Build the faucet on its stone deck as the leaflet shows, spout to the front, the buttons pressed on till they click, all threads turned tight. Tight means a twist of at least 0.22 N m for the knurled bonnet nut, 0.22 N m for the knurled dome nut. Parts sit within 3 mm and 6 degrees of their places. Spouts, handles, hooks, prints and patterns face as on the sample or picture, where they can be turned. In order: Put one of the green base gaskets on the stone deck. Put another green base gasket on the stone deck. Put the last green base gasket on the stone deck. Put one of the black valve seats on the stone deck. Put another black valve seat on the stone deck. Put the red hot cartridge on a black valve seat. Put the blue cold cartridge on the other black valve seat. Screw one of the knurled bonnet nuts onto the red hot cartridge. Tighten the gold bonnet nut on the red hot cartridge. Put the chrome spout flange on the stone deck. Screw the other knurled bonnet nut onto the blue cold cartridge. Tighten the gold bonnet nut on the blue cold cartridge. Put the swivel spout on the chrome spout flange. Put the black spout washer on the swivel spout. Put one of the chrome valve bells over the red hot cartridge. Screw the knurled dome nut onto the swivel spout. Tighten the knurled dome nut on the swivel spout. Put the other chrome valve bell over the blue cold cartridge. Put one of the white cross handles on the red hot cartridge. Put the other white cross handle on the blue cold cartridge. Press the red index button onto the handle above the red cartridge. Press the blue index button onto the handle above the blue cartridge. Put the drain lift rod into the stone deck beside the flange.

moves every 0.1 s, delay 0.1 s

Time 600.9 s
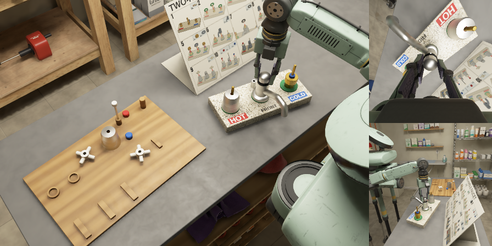C552 R558701454500600500409500541032e628666403

R499503499500555500500e501502501
R499503499500555500500e500502501
R498503499500555500500e500500500
R498503499500555500500e500499499
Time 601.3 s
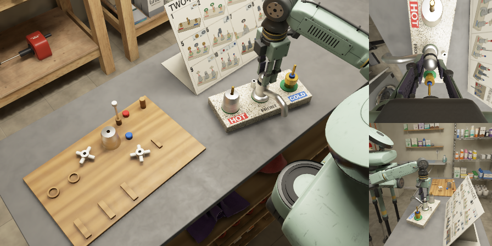C552 R558701454500600500466500594032e628666403

R498503499500556501500e501503501
R498503500500555501500e501503501
R498503500500555500500e500500500
R498503500500555500500e500502501
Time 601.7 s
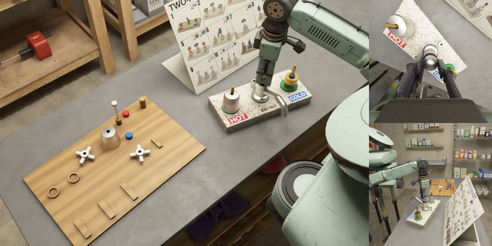C552 R558701454500600500543500590032e628666403

R498503500500555500500e500502501
R498503500500555500500e500500500
R498503500500555500500e500500500
R498503500500555500500e500500500
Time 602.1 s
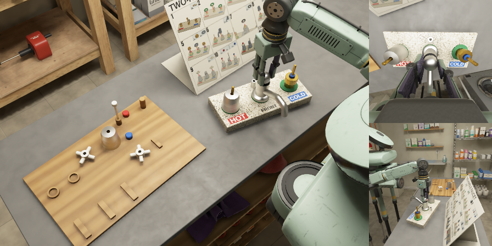C552 R558701454500600500595500532032e628666403

R498503500500555500500e500502502
R498503500500555500500e500502502
R498503501500555500500e500501501
R498503501500555500500e500501500
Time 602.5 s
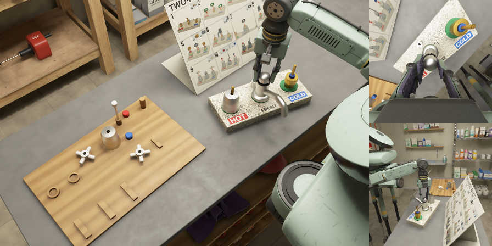C552 R558701454500600500589500455032e628666403

R499503501500556500500e500501500
R499503501500556500500e500500500
R499503501500555500500e500500500
R499503500500555500500e500503502
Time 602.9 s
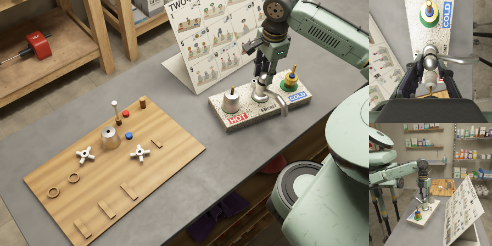C552 R558701454500600500529500404032e628666403

R499503500500551500500e500501501
R499503500500533500500
hold
hold
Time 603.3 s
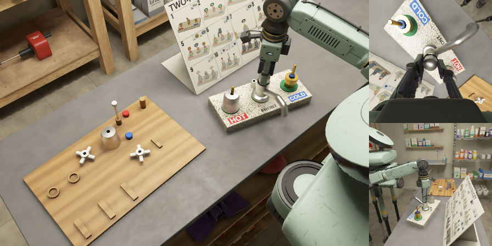C552 R558701454500600500472500404032e628665403

hold
R499503500500493500512
R499503500500483500500
R499503500500468500500e500512507
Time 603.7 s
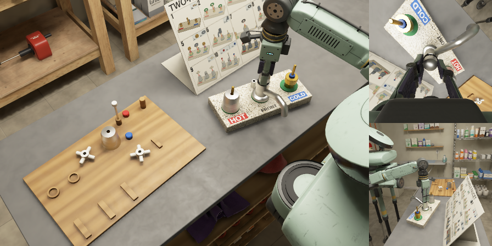C552 R558701454500600500479500402034e628666403

R500500500500455500500e499504503
R500499500500448500500e499506504
R500499500500448500500e499502502
R500500500500448500500e500504503
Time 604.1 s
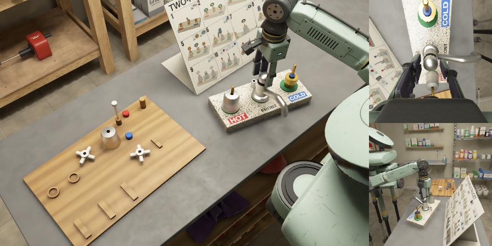C552 R558702454500600500551500414044e628670405

R500500500500447500500e500499500
R500501500500447500500e500500500
R500501500500448500500e499497499
R500500500500447500500e499500501
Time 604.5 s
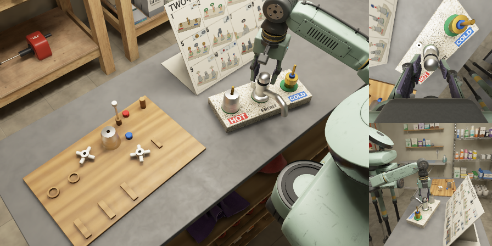C552 R558702454500600500594500465044e628670405

R500499500500447500500e500500500
R500500500500446500500e500503502
R500500500500447500500e500500500
R500500500500447500500e500497498
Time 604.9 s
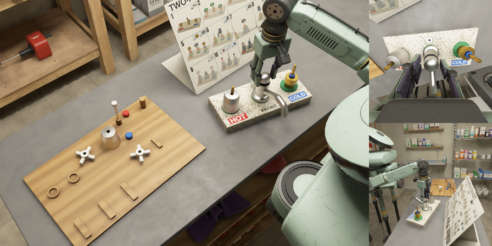C552 R558702454500600500591500541044e628670405

R500500500500447500500e500500500
R500500500500447500500e500500500
R500500500500448500500e500501501
R500500500500447500500e500497498
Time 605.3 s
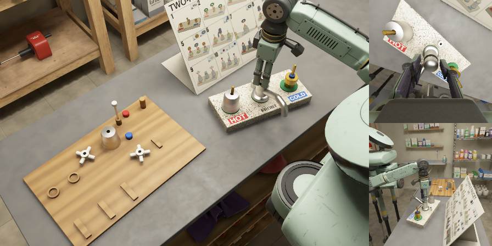C552 R558702454500600500528500596044e628670405

R500500500500447500500e500502501
R500500500500448500500e501500499
R500500501500447500500e500503502
R500500500500448500500e500499499
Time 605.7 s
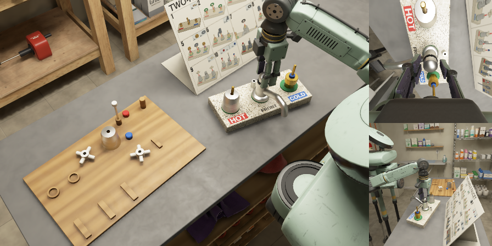C552 R558702454500600500460500592044e628670405

R500501500500448500480e501500499
R500500500500447500500e501498498
R500500500500451500500e500503502
R500500500500469500500
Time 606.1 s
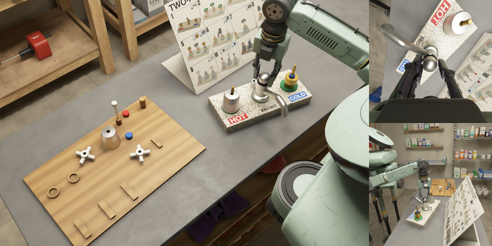C552 R558702454500600500405500531033e628670406

R499500500500488500500
hold
hold
R499500500500511500500
